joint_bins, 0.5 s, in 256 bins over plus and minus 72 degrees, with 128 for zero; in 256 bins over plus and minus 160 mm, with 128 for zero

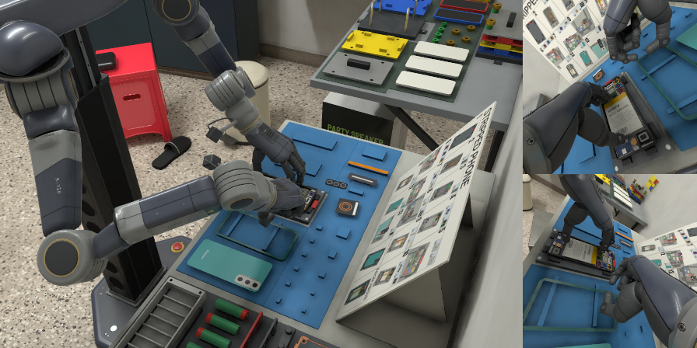R joints 43 52 -73 92 77 -72 -32, 466 -64 52, -6 8 -100, 32 95 5, 6, tips 18 32 106, 18 62 108, 6 44 74, -10 40 66, -22 39 59. L joints 36 24 -84 118 -7 -95 51, 405 50 33, 4 -1 -100, -100 0 -4, 74, tips 16 -6 125, 21 -94 126, 4 -95 125, -13 -95 122, -28 -95 107. Torso joints 586. Base. Camera 798 -706 834, -36 64 -67, 89 46 -5

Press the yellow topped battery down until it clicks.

88 139 132 102 129 140 130 12 128 129 128 129 126 127 128 128 128 128 129 128 128 128 128 130 126 131 131 131 131 128 236 128 130 128 128 128 128 128 128 128 128 128 128 128 128 127 128 128 128 128
